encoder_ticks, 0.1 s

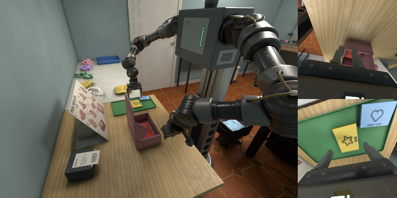R joints 56 46 -92 101 -58 -20 46, 414 -274 79, 0 18 -98, -100 1 0, 95. L joints 58 58 -92 114 -49 -10 45, 381 262 143, 0 -42 -91, 100 0 0, 30. Torso joints 904. Base. Camera 645 684 667, -29 -80 -53, -94 35 0
2685,2577,998,3194,1392,1815,2570,95,2708,2708,1000,3341,1490,1935,2557,30,904,0,0,2048

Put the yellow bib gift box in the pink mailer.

2660,2561,993,3154,1423,1812,2537,95,2708,2707,1000,3341,1490,1935,2557,30,904,0,0,2048
